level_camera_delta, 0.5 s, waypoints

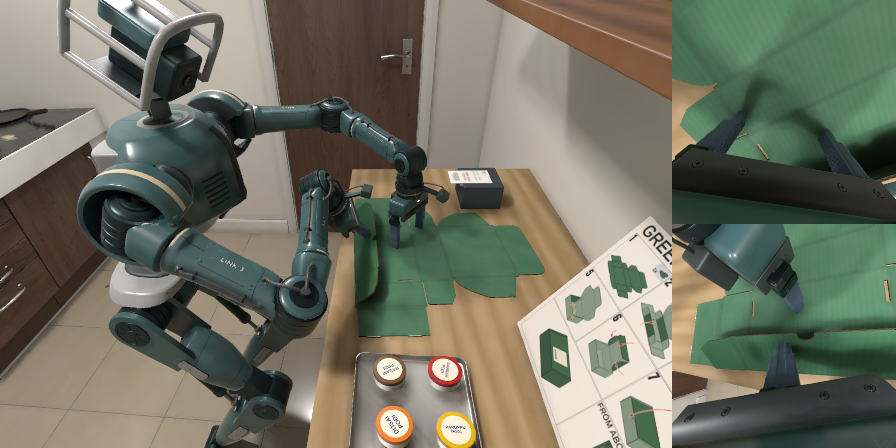R 38 589 805, 51 82 26, 18 19 -96, 0. L 152 622 834, 1 100 -1, -67 0 -74, 101. Base. Camera 1417, -4 57 82, 100 6 0

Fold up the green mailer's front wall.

R516526500499501500500 L496510502500500502499 B500500500
